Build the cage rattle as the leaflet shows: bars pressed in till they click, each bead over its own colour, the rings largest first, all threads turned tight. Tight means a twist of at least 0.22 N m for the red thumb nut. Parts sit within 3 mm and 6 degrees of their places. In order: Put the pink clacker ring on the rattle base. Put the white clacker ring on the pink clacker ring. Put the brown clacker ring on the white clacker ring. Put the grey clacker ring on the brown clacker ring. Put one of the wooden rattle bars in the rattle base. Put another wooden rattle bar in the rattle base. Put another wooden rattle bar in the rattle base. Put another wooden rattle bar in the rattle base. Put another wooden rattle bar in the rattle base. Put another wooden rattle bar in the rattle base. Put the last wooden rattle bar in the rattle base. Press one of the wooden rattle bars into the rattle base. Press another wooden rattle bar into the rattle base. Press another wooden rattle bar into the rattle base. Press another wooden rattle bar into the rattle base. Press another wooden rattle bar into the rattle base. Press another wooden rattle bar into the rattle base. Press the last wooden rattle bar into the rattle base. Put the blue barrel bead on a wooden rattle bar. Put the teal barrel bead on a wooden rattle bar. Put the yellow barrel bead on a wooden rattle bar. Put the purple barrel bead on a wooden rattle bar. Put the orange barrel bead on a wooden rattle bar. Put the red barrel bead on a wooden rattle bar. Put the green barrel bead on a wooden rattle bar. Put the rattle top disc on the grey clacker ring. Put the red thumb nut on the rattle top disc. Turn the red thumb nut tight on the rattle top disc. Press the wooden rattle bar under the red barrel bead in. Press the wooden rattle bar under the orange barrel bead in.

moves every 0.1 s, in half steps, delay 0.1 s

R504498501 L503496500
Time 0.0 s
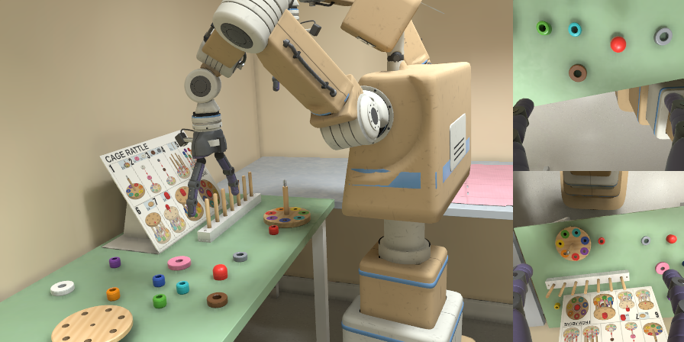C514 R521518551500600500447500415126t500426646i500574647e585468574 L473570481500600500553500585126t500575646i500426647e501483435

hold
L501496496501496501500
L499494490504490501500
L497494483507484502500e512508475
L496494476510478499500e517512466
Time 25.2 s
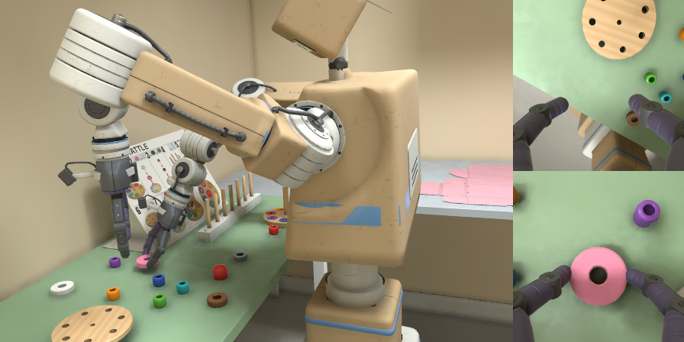C514 R427612516451585480463501593051t500466646i500534646e496524564 L439572435500600500476500597060t500538646i500462646e458497386

R576442558485568464500
R592450569485584459500
R599456576489586460500
R602460579495584463500
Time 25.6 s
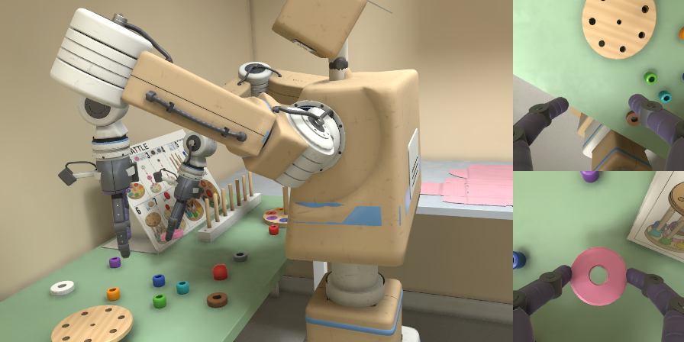C514 R445602529467594493517513598051t500467646i500534646e500515572 L439572435500600500476500597060t500538646i500462646e458497386

R602460579499586467500e524460527
R601460578505586473500e528442517
R604460578509586475500e532432510
R602462579512586478500e535426499
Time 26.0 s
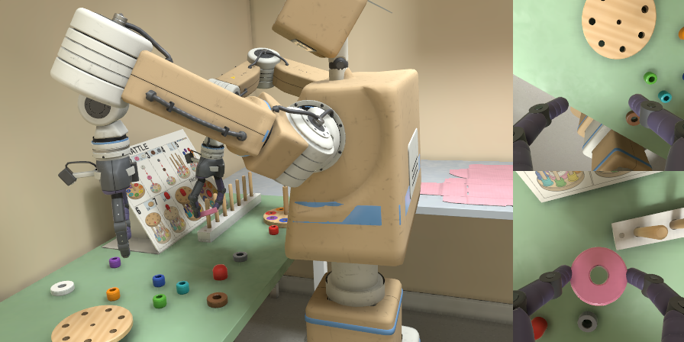C514 R466594546486599509572504570051t500467646i500534646e507504578 L439572435500600500476500597060t500538646i500462646e458497386

R601462578514586480500e537434498
R601460578519586485500e537442498
R602460579524586488500e535450499
R604462581530586491500e535452493
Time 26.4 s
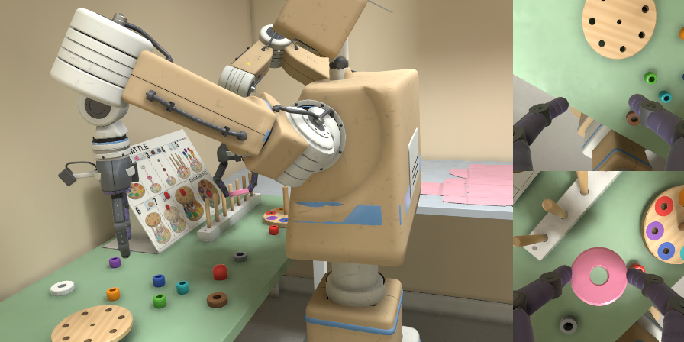C514 R486587562505597523598491515051t500467646i500534646e516491579 L439572435500600500476500597060t500538646i500462646e458497386

R601464578533586493500e533456488
R598468575540590498500e523466483
R594478571545590501500e509478480
R580502559535564502500e500494489
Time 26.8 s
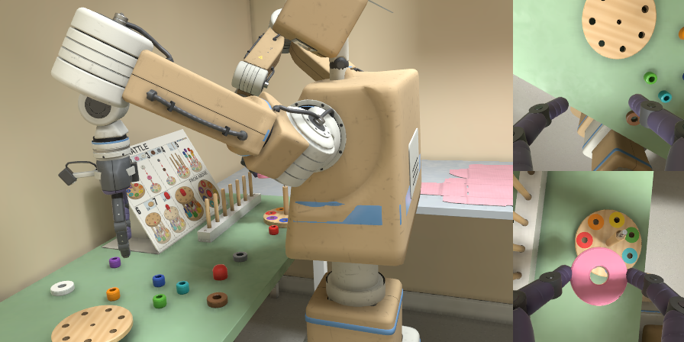C514 R507581578526589538588495453051t500467646i500534646e522484577 L439572435500600500476500597060t500538646i500462646e458497386

R562520546520534500500e496508507
R536518526508514500500
R515508510
hold
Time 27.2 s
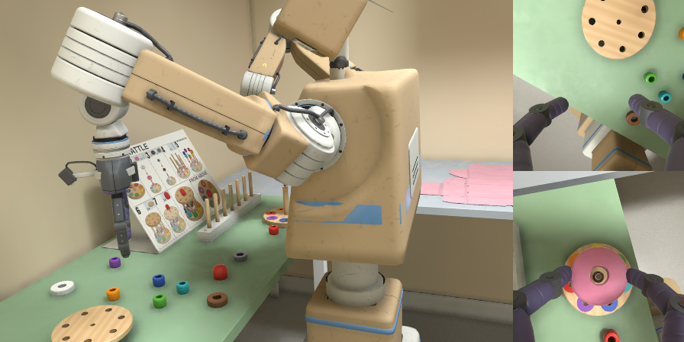C514 R515584584532585542579500439051t500467646i500534646e522484579 L439572435500600500476500597060t500538646i500462646e458497386

hold
R501514499
R501534499
R501544499
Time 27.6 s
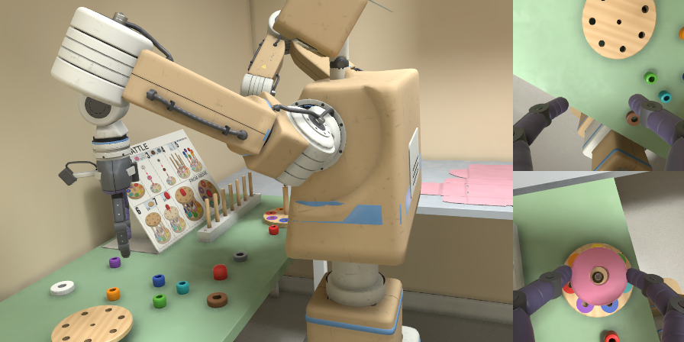C514 R515587584532585542579500439051t500467646i500534646e519487579 L439572435500600500476500597060t500538646i500462646e458497386

R501546499500500500500
R501556499
R503566500
R504574501
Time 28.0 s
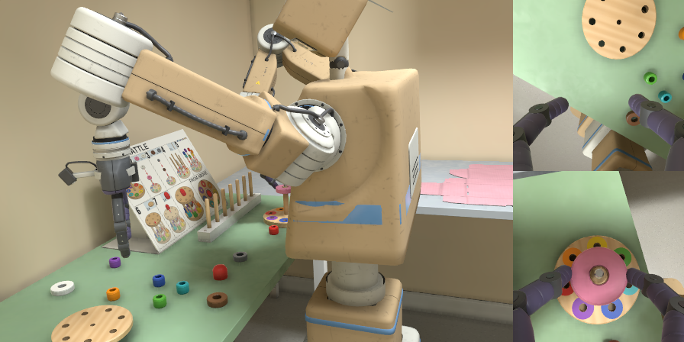C514 R514600584533585542579500439051t500467646i500534646e512497580 L439572435500600500476500597060t500538646i500462646e458497386

R503576500e466576511
R503562500e476566512
R503542500t500509499i500487498
R503522500t500503500i500495500
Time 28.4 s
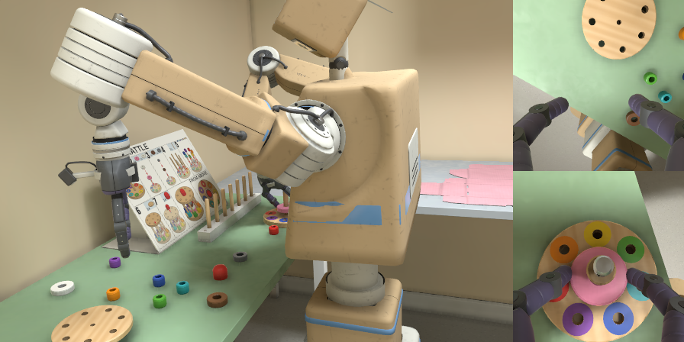C514 R515613584533585542579500439051t500466646i500534646e506510581 L439572435500600500476500597060t500538646i500462646e458497386

Rt500499500i500501500
Rt500497500i500503500
Rt500495500i500505500
Rt500491500i500508500
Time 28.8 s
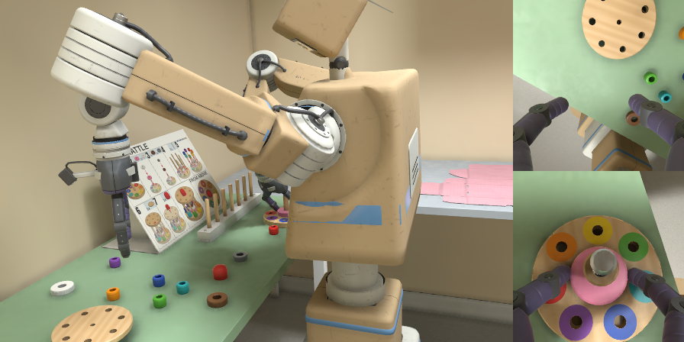C514 R515614584532585542579500439058t500463646i500537647e506511581 L439572435500600500476500597060t500538646i500462646e458497386

Rt500493500i500506500
hold
hold
hold
R501462501 L486510517501508504500t500503500i500497500e496492518
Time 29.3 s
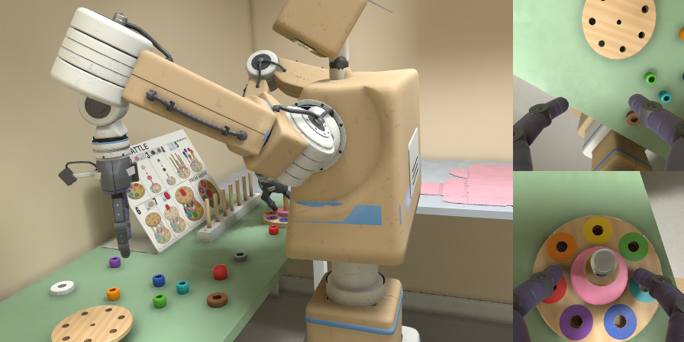C514 R515614584532585542579500439070t500456646i500543647e506510581 L439572435500600500476500597060t500538646i500462646e458497386

R499424501 L467522535503516511500e492484535
R493396504 L448534553503524517500e482488551
R484384507496500501500t500505500i500495500 L434544567504530521500e471504559
R476382512473502518500 L428550573505532523500e467518560
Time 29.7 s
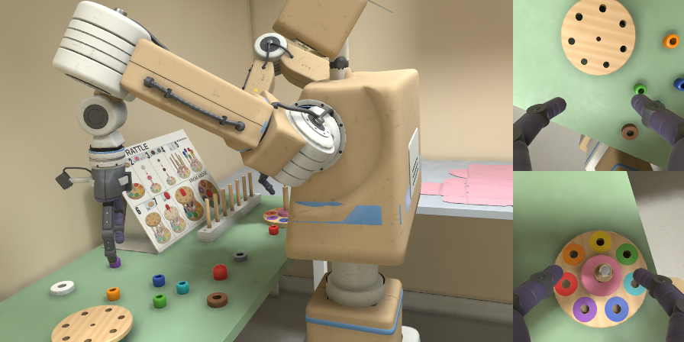C514 R512595584531586541580500439068t500457646i500542647e515495582 L428579445491600502492497600065t500541646i500459646e455495395

R469384517449502539500t500501500i500498500 L427550574507534524500
R466396519440500547500t500505499i500493499 L427548577507536524500
R466416519446498542500t500501500i500499500 L427550577508536526500
R476448512466500525500t500505499i500494499 L423554572508534526500
